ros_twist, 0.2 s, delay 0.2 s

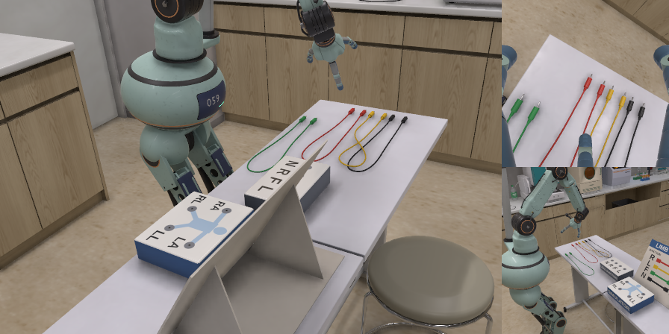R 383 218 918, -9 70 -71, 100 6 -8, 142, tips 0 -81 147, 70 40 147, -70 40 147. Base. Camera 967 -1180 1417, -48 73 -49, 85 52 -6

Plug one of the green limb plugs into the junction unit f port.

twist: {linear: {x: -0.018, y: -0.041, z: -0.049}, angular: {x: -0.08, y: 0.42, z: -0.59}}
gripper: {position: 0.112}
thumb: {thumb_x: 0.000, thumb_y: 0.022, thumb_z: 0.001}
index: {index_x: -0.035, index_y: -0.018, index_z: 0.001}
middle: {middle_x: 0.035, middle_y: -0.018, middle_z: 0.001}
cmd_vel: {linear: {x: 0.000, y: 0.000}, angular: {z: 0.00}}
